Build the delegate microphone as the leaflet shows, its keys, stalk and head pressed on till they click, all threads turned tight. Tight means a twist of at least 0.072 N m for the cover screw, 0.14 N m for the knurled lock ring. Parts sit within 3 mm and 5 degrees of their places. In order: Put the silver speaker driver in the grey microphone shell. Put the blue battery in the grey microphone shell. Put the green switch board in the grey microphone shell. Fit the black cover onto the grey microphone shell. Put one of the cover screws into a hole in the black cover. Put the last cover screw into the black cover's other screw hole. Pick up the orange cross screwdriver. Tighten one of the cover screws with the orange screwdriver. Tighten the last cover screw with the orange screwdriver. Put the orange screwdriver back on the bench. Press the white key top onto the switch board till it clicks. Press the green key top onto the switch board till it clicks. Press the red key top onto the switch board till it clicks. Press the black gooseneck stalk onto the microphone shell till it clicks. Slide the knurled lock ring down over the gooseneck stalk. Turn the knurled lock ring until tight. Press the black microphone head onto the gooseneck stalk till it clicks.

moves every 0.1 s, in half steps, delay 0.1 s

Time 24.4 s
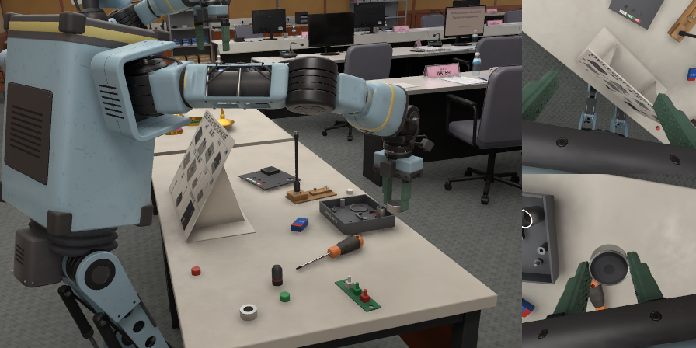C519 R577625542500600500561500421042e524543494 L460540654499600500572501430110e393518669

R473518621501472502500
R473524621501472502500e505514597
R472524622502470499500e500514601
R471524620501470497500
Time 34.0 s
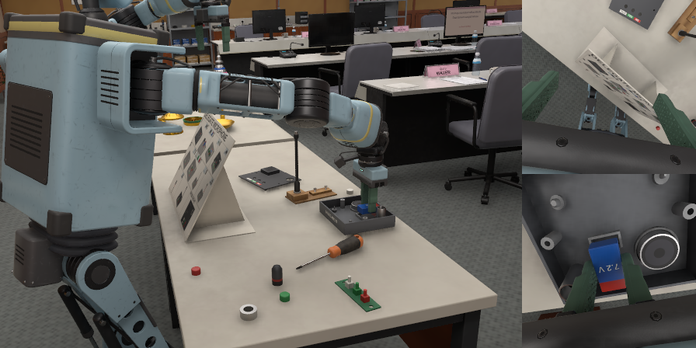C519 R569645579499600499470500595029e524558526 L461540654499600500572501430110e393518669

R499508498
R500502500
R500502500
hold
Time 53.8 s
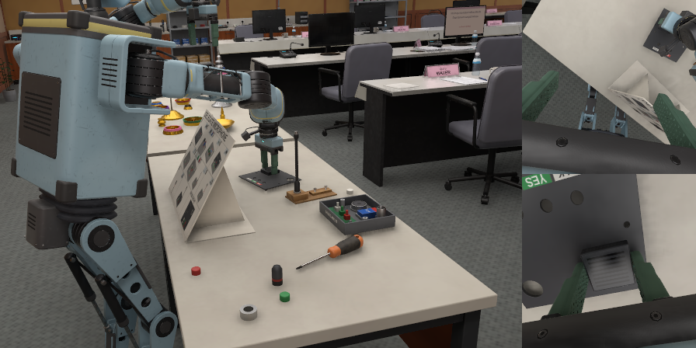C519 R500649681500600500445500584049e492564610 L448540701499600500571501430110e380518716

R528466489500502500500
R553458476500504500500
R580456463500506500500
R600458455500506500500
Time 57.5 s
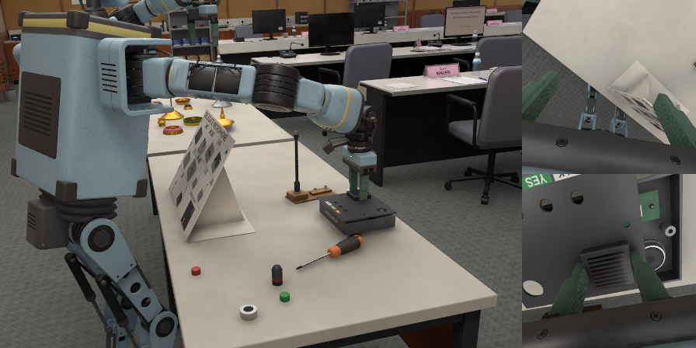C519 R562633579500600500471500596049e508550533 L448540701499600500571501430110e380518716

R515510565
R511514539
R504518516
R501516502
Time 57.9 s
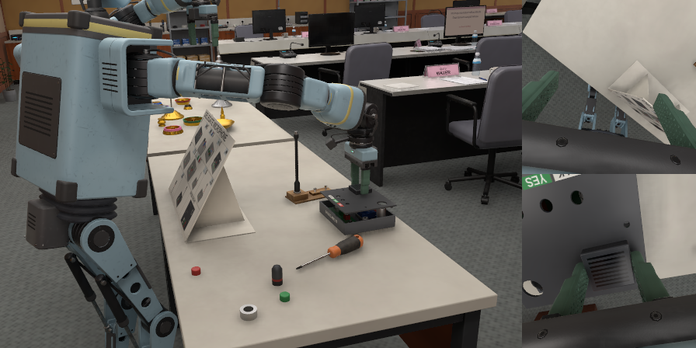C519 R565635593500600500471500596049e511552546 L448540701499600500571501430110e380518716

R500510500
R500504500
hold
hold
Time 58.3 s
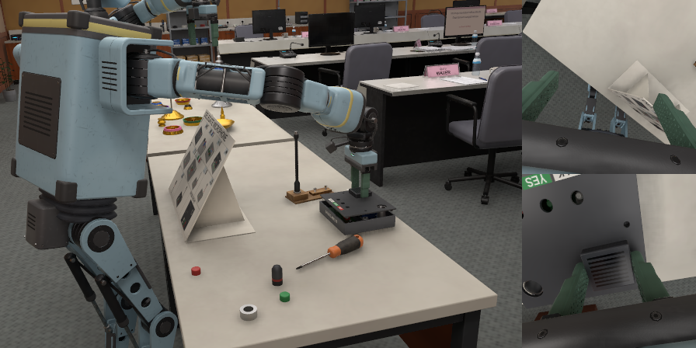C519 R565638593500600500471500596049e511553547 L448540701499600500571501430110e380518716

hold
R499502498496500502500
R497506497494498502500
R497510497494498502500
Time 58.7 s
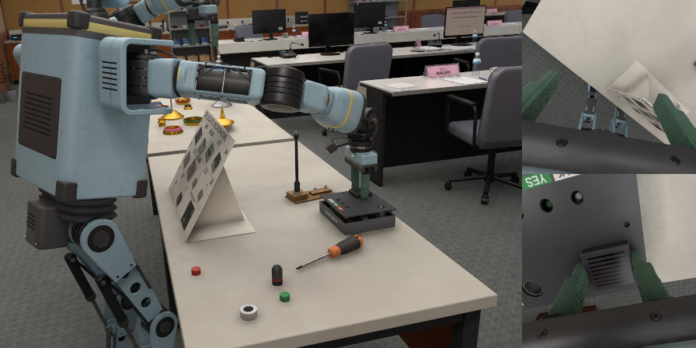C519 R565638593499600499471501596049e511554548 L448540701499600500571501430110e380518717

R499510498497500503500
hold
R502502499498500501500
R503500503
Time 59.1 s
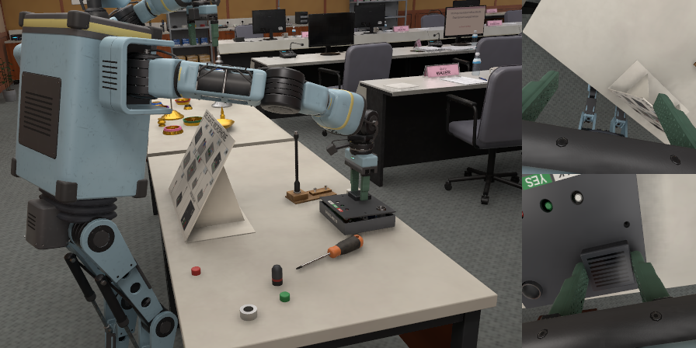C519 R565640593497600497471502596049e511555550 L448540701499600500571501430110e380518717

R506500504499502498500
R504502505
R504504505503500497500
R504504505505500496500
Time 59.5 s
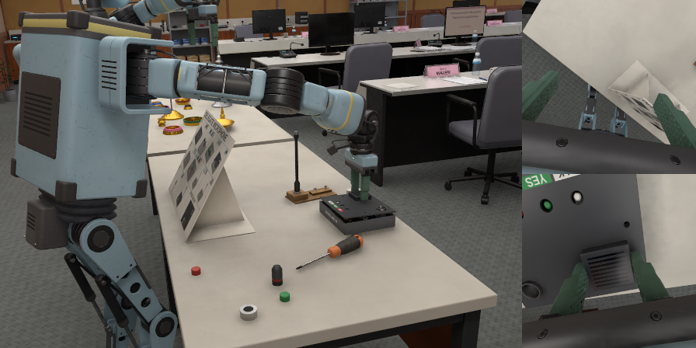C519 R565640593498600496471503596049e511555551 L447540701499600500571501430110e380518717

R504506505505502496500
R506506504505502496500
R505506502505502496500
R504508500
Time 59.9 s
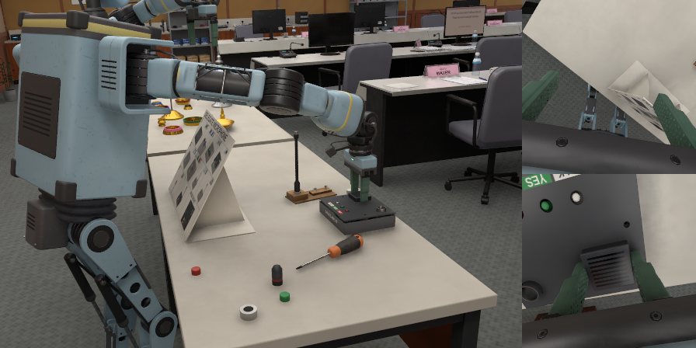C519 R565641593500600500471500596049e511555549 L447540701499600500571501430110e380518716

R503508501
hold
hold
hold
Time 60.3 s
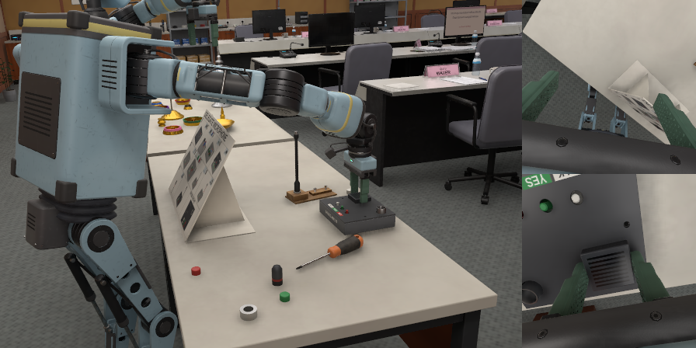C519 R565642593500600500471500596049e511555548 L448540701499600500571501430110e380518717

hold
R504502500502502499513
hold
hold
hold
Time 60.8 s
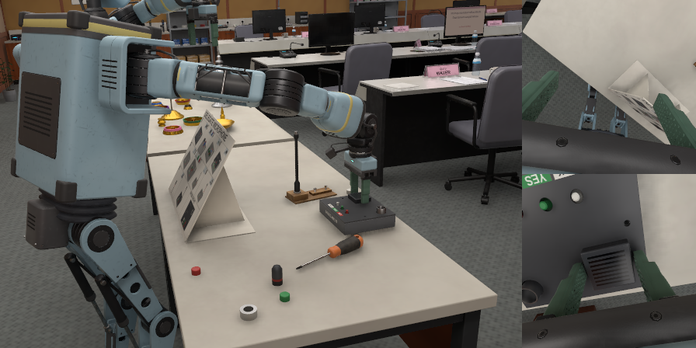C519 R565642593500600501472499596062e511556548 L448540701499600500571501430110e380518717

R498492501
R498480501
R496470510500498500500
R487466527500496500500
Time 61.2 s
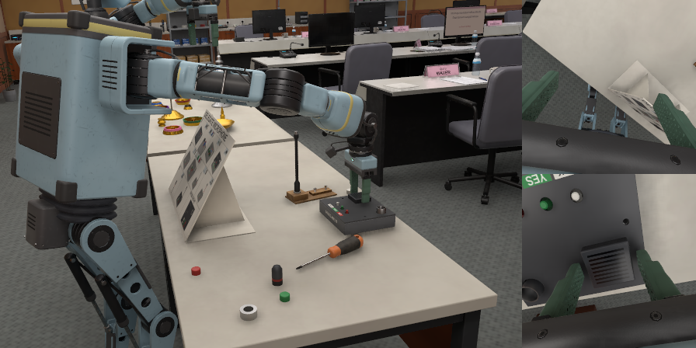C519 R565640593500600501472499596062e511555547 L448540701499600500571501430110e380518717

R472472554500494500500e504480516
R459488579500490500500e505488535
R449502598500488500500e506498552
R445508604498488501500e505504561
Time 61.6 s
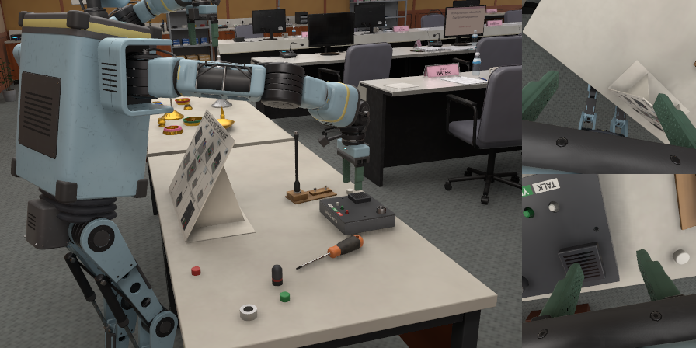C519 R560635603500600501467499595062e511551550 L448540701499600500571501430110e380518716

R447508603498488501500e503506566
R449508598500488500500e499506567
R457504580500490500500
R470504553500494500500
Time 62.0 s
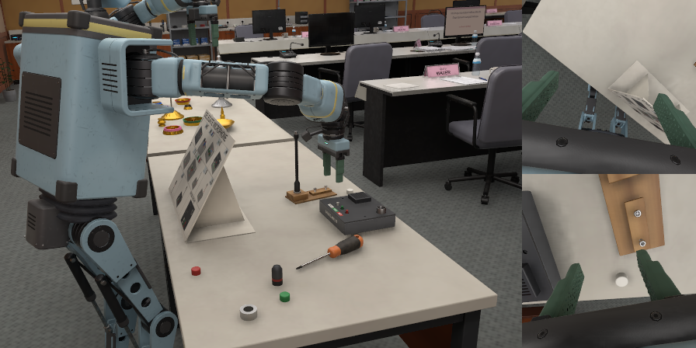C519 R548636625500600500459500591062e512552564 L448540701499600500571501430110e380518716

R485504528
R496502510
hold
hold
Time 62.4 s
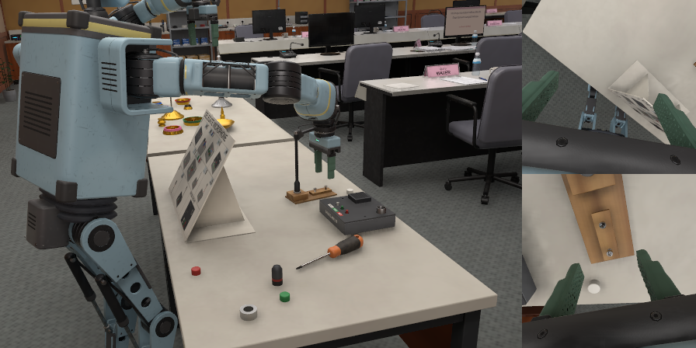C519 R544637633500600500457500590062e511553569 L448540701499600500571501430110e380518716

hold
R500512500500500500463
R500528500
R500542500
R500542500
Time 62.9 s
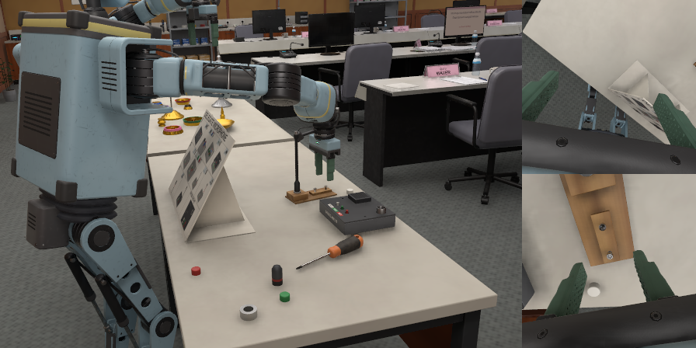C519 R544640633500600500457500590048e511555570 L448540701499600500571501430110e380518716

R500532500
R502518499
R500508500
hold
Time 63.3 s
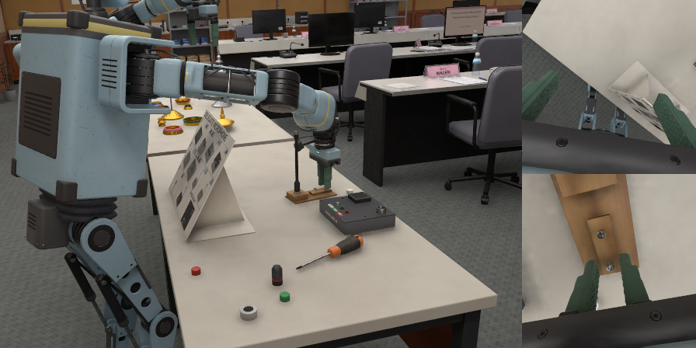C519 R544647633500600500457500590025e510559572 L448540701499600500571501430110e380518716

hold
R500500500500500500475
hold
hold
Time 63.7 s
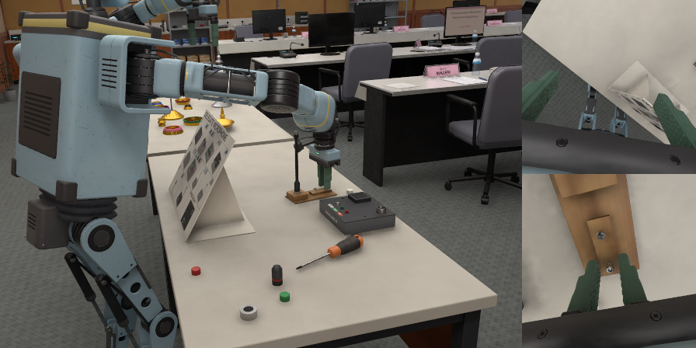C519 R544647633500600500457500590015e510559572 L448540701499600500571501430110e380518716

hold
R500498500
R502490499
R501478493500504500500
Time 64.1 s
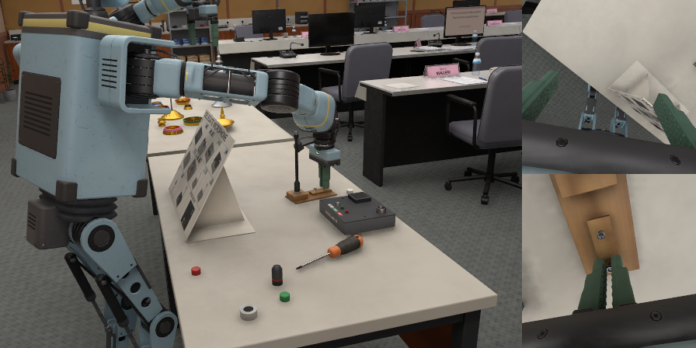C519 R544647633500600500457500590008e510559572 L448540701499600500571501430110e380518716

R506466472500520500500e509472468
R512458445501540502500
R521454418501560502500
R524456400499574503500
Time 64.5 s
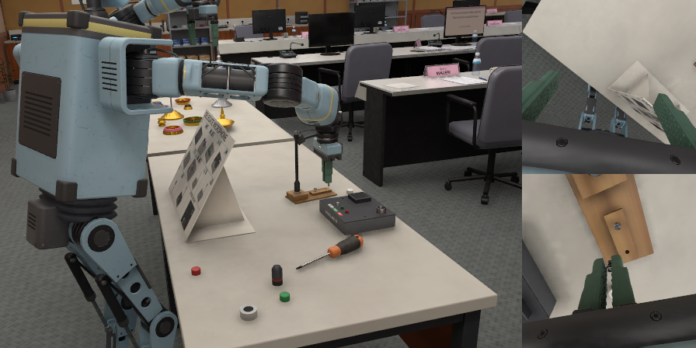C519 R546639625500600501476500597008e512554565 L448540701499600500571501430110e380518716

R526458393498580501500
R525462397498578501500e492474417
R520476416500564500500e492482438
R515494440500546500500
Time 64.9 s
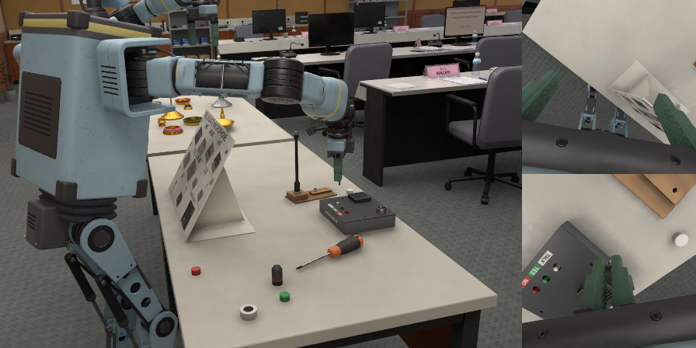C519 R552631603500600500532500595008e511548545 L448540701499600500571501430110e380518716

R509504468500524500500
R502512488
hold
hold
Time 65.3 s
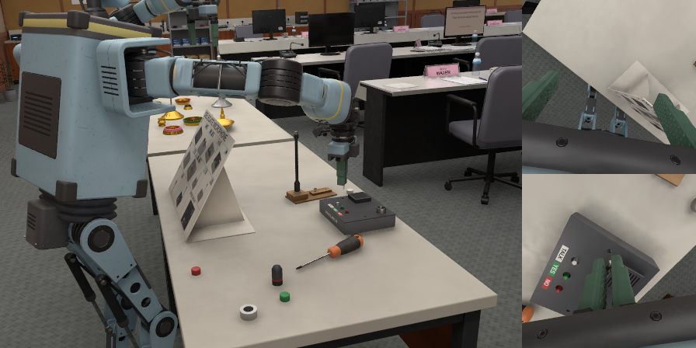C519 R553632597500600500547500589008e510548540 L448540701499600500571501430110e380518717

R501500502500500500500
hold
R500502500
R500508500499500498500
R498518501498500496500
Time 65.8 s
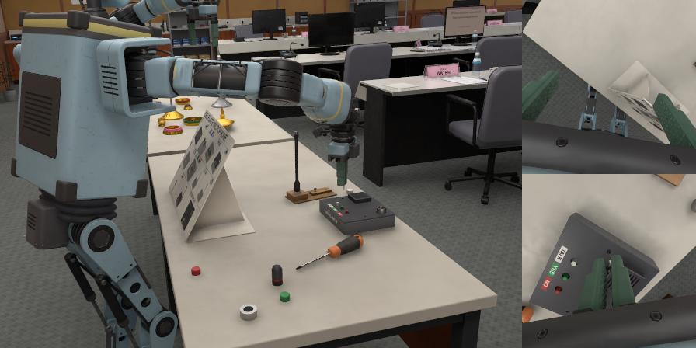C519 R553632597500600500547500589008e510548540 L448540701499600500571501430110e380518716

R496526502498500496500
R496530500500500496500
R497526499500500496500
R500518500
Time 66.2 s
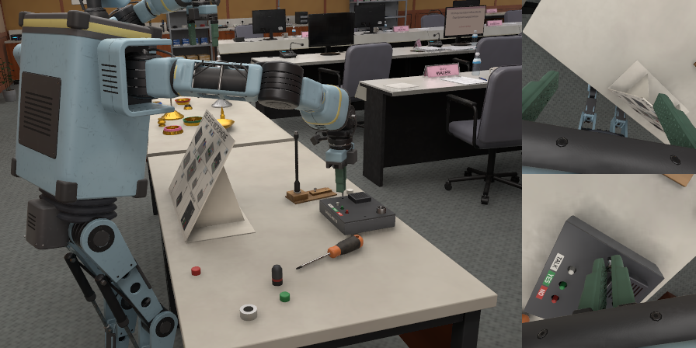C519 R552638597503600499547499588008e510550541 L448540701499600500571501430110e380518716

R501510502
R500506500
hold
hold
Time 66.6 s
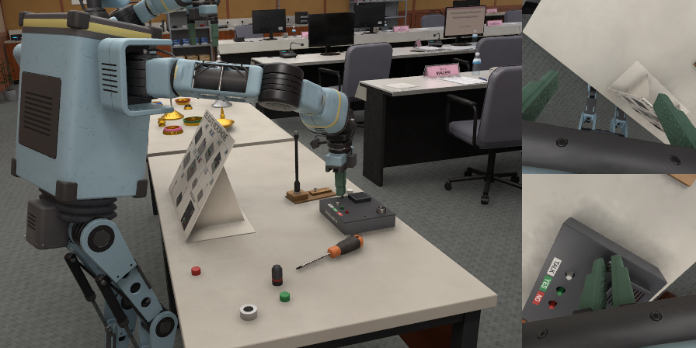C519 R552640597504600499547499588008e510551541 L448540701499600500571501430110e380518716

R500500500
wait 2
R500502500
R500506500
R500510500
R500512500
R500510500
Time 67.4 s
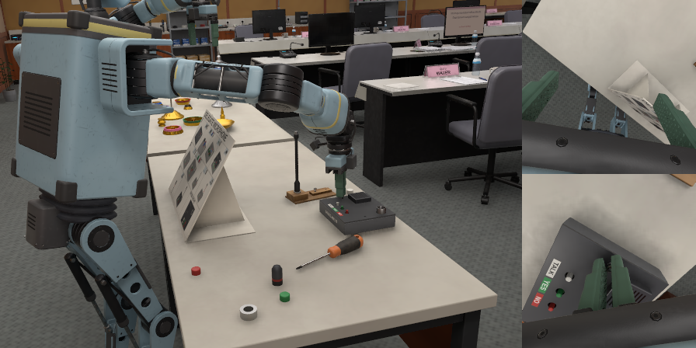C519 R552641597504600499547499588008e510552541 L448540701499600500571501430110e380518716

hold
R500506500
hold
hold
R500506500500500500512
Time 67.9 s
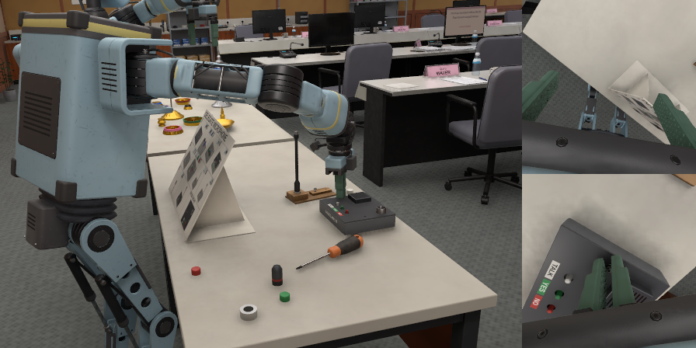C519 R552641597504600499547499588008e510552542 L448540701499600500571501430110e380518716

hold
hold
hold
R500494500
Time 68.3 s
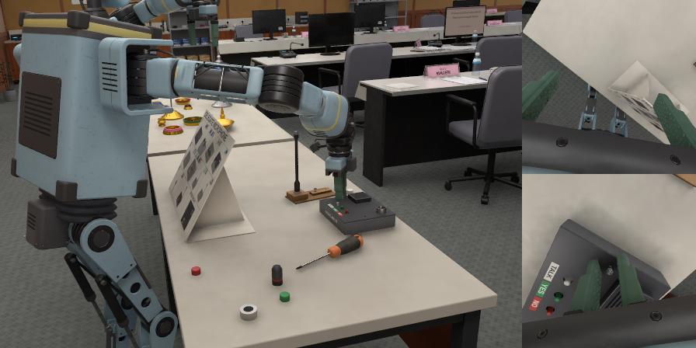C519 R552642597504600499547499588020e510552542 L448540701499600500571501430110e380518717

R498484501
R493474516502494504500
R483472537505486511500
R471478566506478519500e509496544
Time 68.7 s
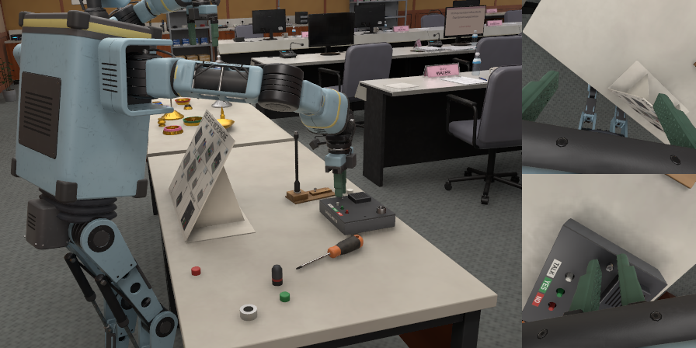C519 R552639598503600500545499589020e510551541 L448540701499600500571501430110e380518716

R460490592509468527500e510506572
R454500605508462531500e507518592
R453504601506462532500e502528601
R458504584504470526500e496528590
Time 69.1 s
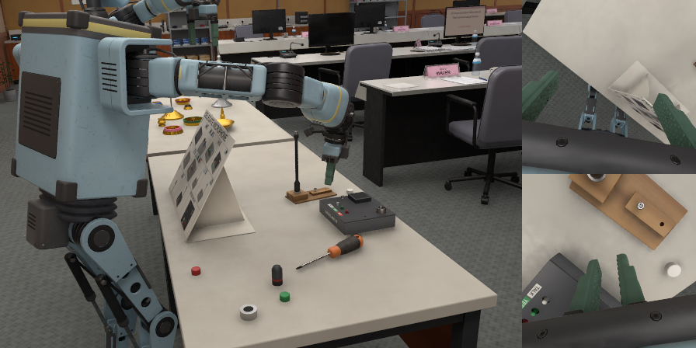C519 R544636616484599504525500597020e512552555 L448540701499600500571501430110e380518716

R473500556505480517500e493518563
R486498529502488510500
hold
hold
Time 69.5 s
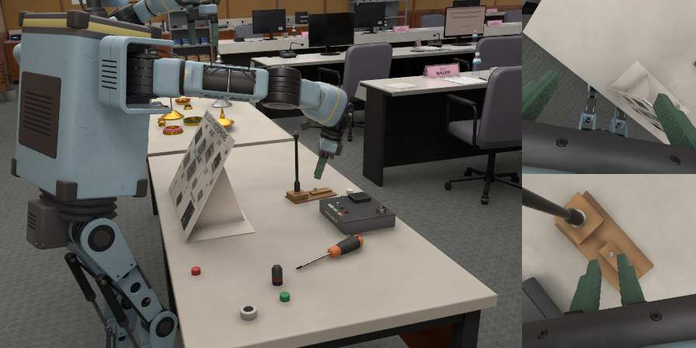C519 R537637629469595502508500600020e511557570 L448540701499600500571501430110e380518716

hold
hold
hold
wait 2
R499514498500500500505
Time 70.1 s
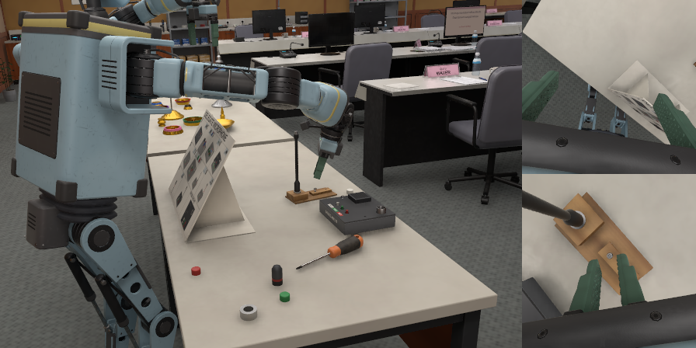C519 R537637629469595502507500600020e511557571 L448540701499600500571501430110e380518716

R497530499
R493542499502502499500
R492544501
R493534499
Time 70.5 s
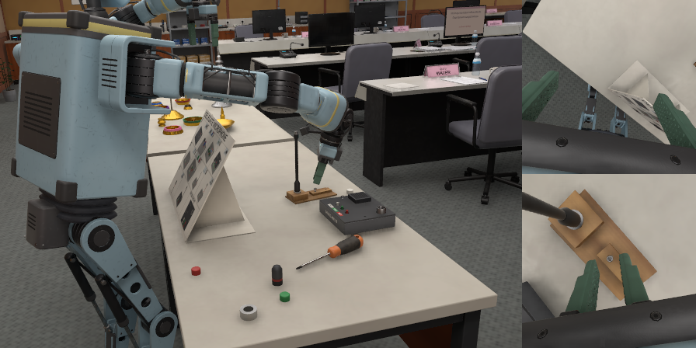C519 R537642629469595503508500600025e510560571 L448540701499600500571501430110e380518716

R498520501
R500508500
hold
hold
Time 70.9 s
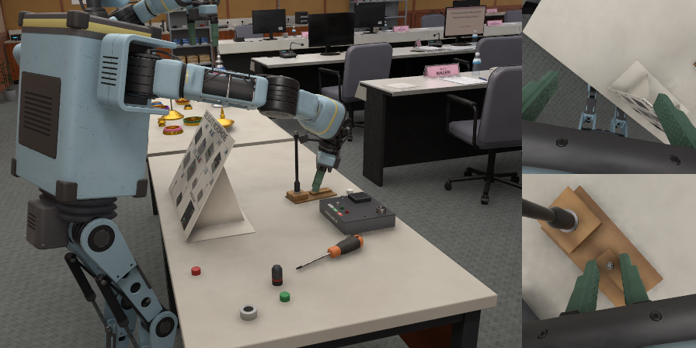C519 R536647629469595503508499600025e509563572 L448540701499600500571501430110e380518716

hold
R500500500500500500475
hold
hold
hold
